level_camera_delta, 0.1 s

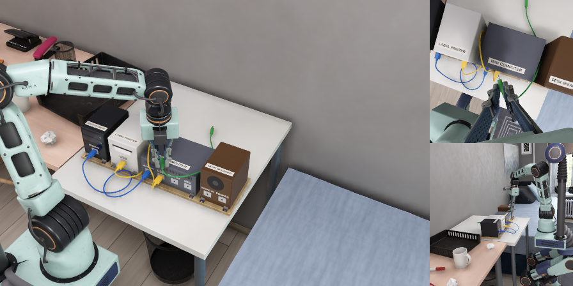R -114 909 948, -1 99 16, 99 -1 13, 10. Base. Camera 1815, 2 66 75, 100 -4 0

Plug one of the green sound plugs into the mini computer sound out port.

R492528480499531500490
